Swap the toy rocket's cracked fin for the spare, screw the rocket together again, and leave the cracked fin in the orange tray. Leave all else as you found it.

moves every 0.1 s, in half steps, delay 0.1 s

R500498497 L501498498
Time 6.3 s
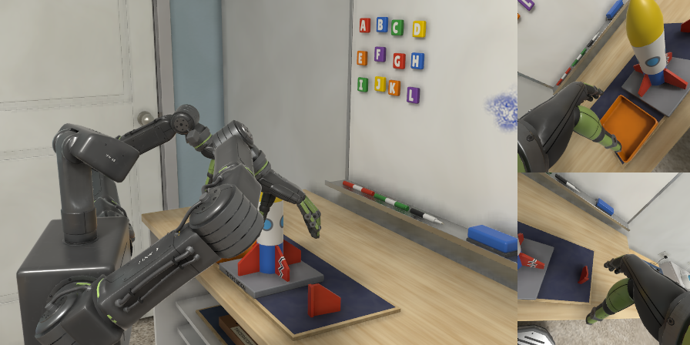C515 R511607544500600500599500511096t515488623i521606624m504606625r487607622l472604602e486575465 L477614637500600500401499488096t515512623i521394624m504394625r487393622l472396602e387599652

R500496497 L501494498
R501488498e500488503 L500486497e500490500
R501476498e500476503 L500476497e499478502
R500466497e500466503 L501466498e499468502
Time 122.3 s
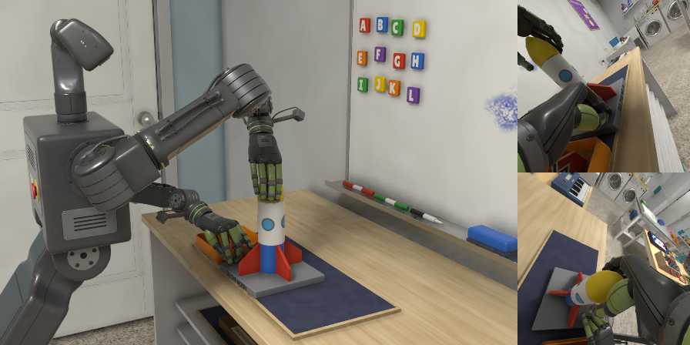C515 R506602601500600500527500404074t515502625i521591625m504591625r487592622l472591608e490537555 L478650606537586465438551559000t514453622i522448626m503450625r488453622l472410609e386619682

R497498497500386500500
R497498497502388501500e511474430
R497498497502388501500
R497496495500386500500
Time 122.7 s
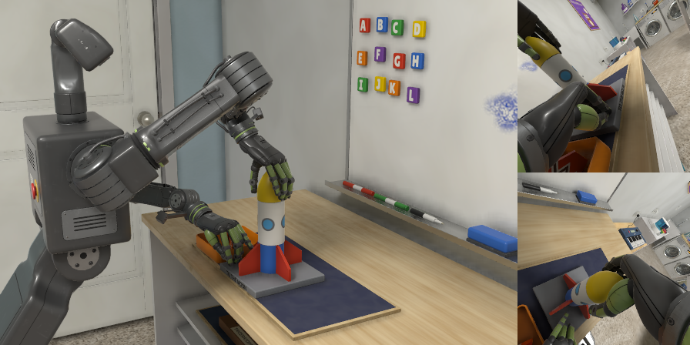C515 R505602601500600500590500457074t515502625i521591625m504591625r487592622l472591608e491530542 L478650606537586465438551559000t514453622i522448626m503450625r488453622l472410609e386619682

R498498493500388500500
R500498494502394501500e522520396
R503498497502406501500
R503498497500444500500
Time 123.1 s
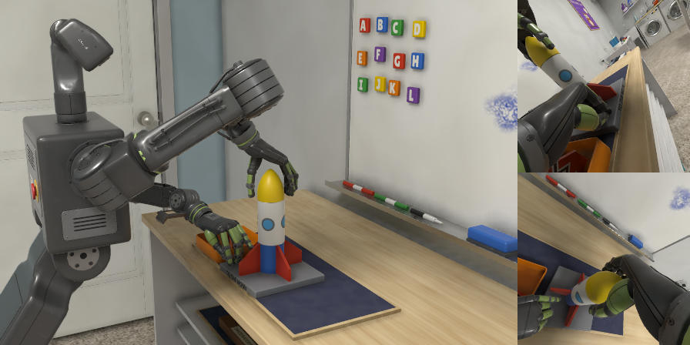C515 R505601600500600500593500537074t515502625i521591625m504591625r487592622l472591608e496531521 L478650606537586465438551559000t514453622i522448626m503450625r488453622l472410609e386619682

R501500498500480500500
hold
hold
Rt500504500i500495500m500495500r500495500l500494501
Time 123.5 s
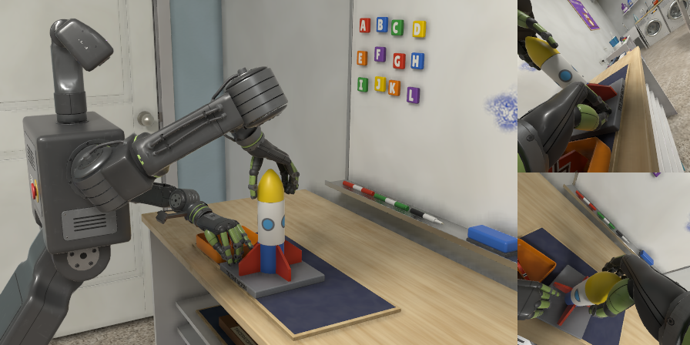C515 R505601600500600500585500552074t515502625i521591625m504591625r487592622l472591608e497534514 L478650606537586465438551559000t514453622i522448626m503450625r488453622l472410609e386619682

R501500496500502500500l500492501
Ri500495500m500495500l500492501
R499498498500506500500t500504500i500495500m500495500r500495500l500494500
R498498499500528500500i500495500m500495500r500495500l500495500
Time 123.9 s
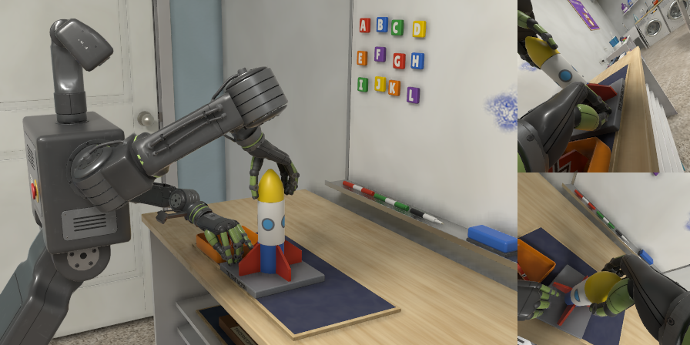C515 R505602600500600500586500551065t515506625i521586625m504586625r487587622l472583609e498534514 L478650606537586465438551559000t514453622i522448626m503450625r488453622l472410609e386619682

R498498499500552500500t500504500i500499500m500495500r500495500l500495500
R496500499500574500500t500504500m499501500r500495500l500495500e483474574
R496500499500592500500t500499500i500499500m499500500l500502500
R498500499498600499500t500506500i500494500m500497500
